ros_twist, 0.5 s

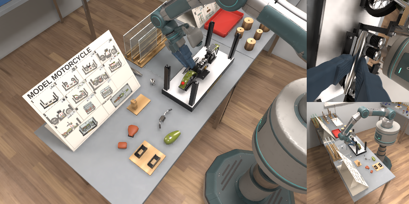R 544 -49 859, -69 0 -73, -73 0 69, 12. Base. Camera 192 644 1706, 36 -42 -83, -78 -62 -2

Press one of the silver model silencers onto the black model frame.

twist: {linear: {x: -0.003, y: 0.001, z: -0.034}, angular: {x: 0.01, y: 0.01, z: -0.02}}
gripper: {position: 0.000}
cmd_vel: {linear: {x: 0.000, y: 0.000}, angular: {z: 0.000}}
